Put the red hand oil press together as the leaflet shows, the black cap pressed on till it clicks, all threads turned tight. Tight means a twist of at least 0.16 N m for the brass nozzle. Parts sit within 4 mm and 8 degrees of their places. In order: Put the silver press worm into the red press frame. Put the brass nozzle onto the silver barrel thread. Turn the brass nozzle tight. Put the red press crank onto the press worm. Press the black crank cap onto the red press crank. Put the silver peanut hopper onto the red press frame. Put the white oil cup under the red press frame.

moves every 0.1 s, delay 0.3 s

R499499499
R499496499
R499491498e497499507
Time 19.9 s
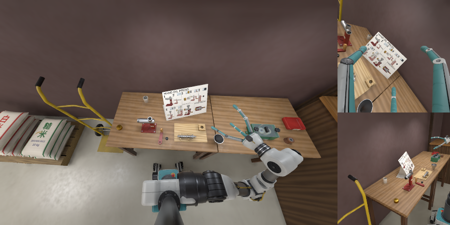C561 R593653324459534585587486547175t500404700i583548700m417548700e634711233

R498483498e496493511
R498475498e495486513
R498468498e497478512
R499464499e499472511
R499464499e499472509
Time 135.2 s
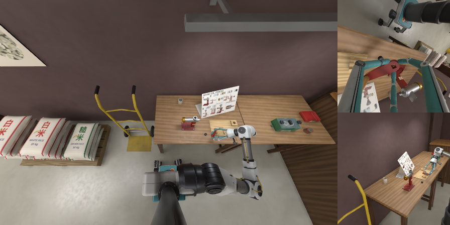C561 R610758331441580509420440511029t500481698i516510698m478513699e636711235

Rt498525491 B502461500
Rt498524491m536476482 B502468500
Rt498524491i479487492 B501475500
Rt498524491m535476482 B501483500
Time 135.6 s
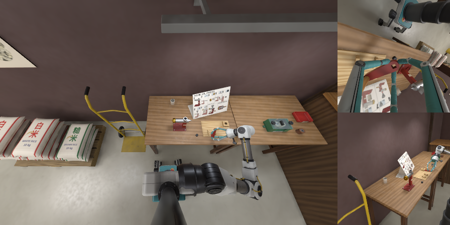C561 R608758331441580509420440511029t500481698i516510698m478513699e631711234

Rt498525491 B500491500
Rt498525491
Rt498525491i480488493m534476483
Rt498525491
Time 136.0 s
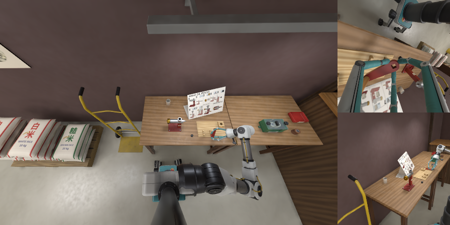C561 R607758331441580509420440511029t500481698i516510698m478513698e630711234

Rt498525491
Rt498525491
Rt498525491
Rt498525491
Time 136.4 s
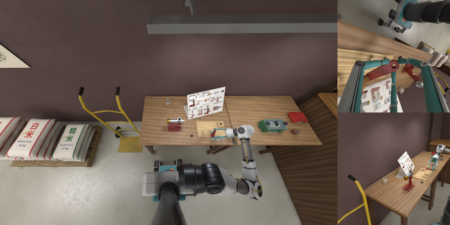C561 R608758331441580509420441511029t500481698i516510698m478512698e631711234

Rt498525491
Rt498525491i480488493
Rt498525491m534475483
Rt498525491
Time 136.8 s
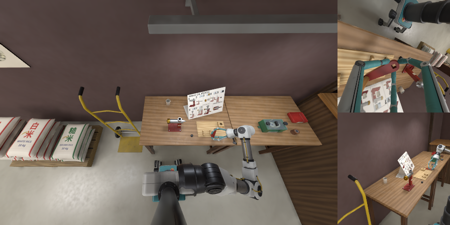C561 R609758331441580509420441511030t500481698i516510698m478512698e632711235

Rt498525491m533476483
Rt498525491
R496497503502503502500t498525491
R491494509504507505500t498525491
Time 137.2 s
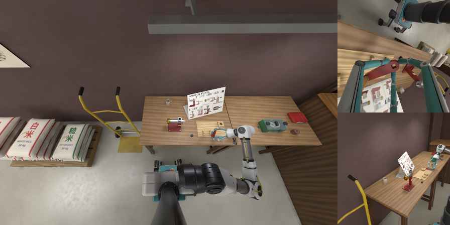C561 R609758331441580509420441511030t500481698i516510698m478512698e632711235

R483490520506514511500t498525491
R475486530508522517500t498525491m533476483
R468485540505528523500t498525491
R464485546500531527500t498525491i481488493
R461487550493530530500t498525491m534476483
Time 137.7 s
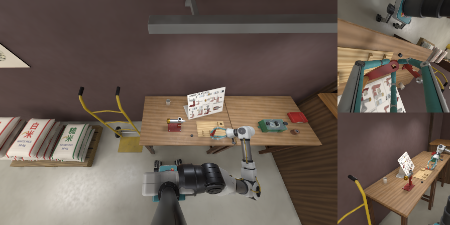C561 R607757335438577516424436514030t500481698i516510698m478512698e630713234

R458491551487527533500t498525491
R455496548481521534500t498525491
R452500544476513535500t498525491
R450505538473505535500t498525491
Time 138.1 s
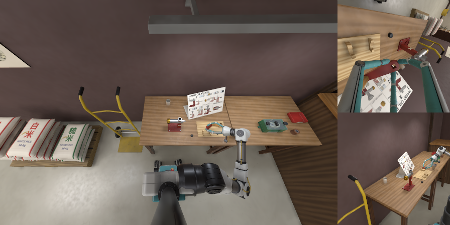C561 R596751350428558539453419534030t500481698i515510698m477512698e621724235

R448508531472496534500t498525491
R449510523473489532500t498525491
R453510515476483529500t498525491
R460509508481481524500t498525491m534475483
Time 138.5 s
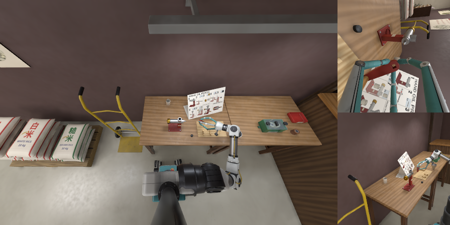C561 R580750366417537541494420560030t500481698i515510698m477512698e615731247

R467507503486481520500t498525491
R475506499490484515500t498525491
R482504498493487510500t498525491
R489503497496492506500t498525491
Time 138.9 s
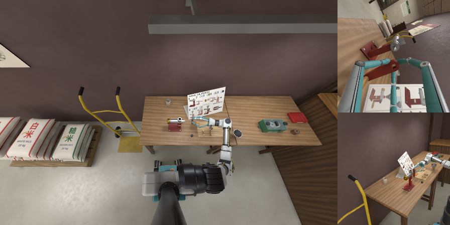C561 R565752370404517522507439579030t500481698i516510698m477512698e610732267

R494500498t498525491
Rt498525491
Rt498525491
Rt498525491
